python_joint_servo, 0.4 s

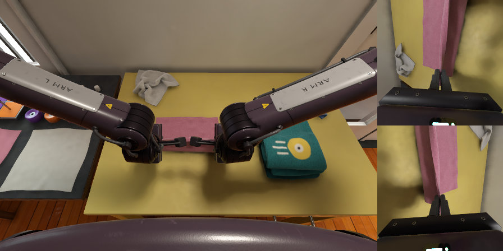R joints 105 25 -128 128 -59 -42 96, 430 -99 873, 56 3 -83, 83 -1 56, 3. L joints 106 26 -129 128 -57 -42 95, 430 101 872, 56 -4 -82, -83 0 -57, 4. Torso joints 718. Base. Head 0 56. Camera 126 1 1417, 55 0 -83, 0 -100 0
right.servo_j([1.838, 0.441, -2.237, 2.231, -1.022, -0.724, 1.682])
right.gripper.move(0.003)
left.servo_j([1.842, 0.456, -2.252, 2.238, -0.987, -0.736, 1.650])
left.gripper.move(0.004)
torso.move(0.718)
base.move(0.000, 0.000, 0.000)
head.move(0.000, 0.979)

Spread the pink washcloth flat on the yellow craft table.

right.servo_j([1.665, 0.406, -2.260, 2.247, -1.077, -0.982, 1.759])
right.gripper.move(0.000)
left.servo_j([1.681, 0.425, -2.280, 2.255, -1.013, -0.980, 1.699])
left.gripper.move(0.000)
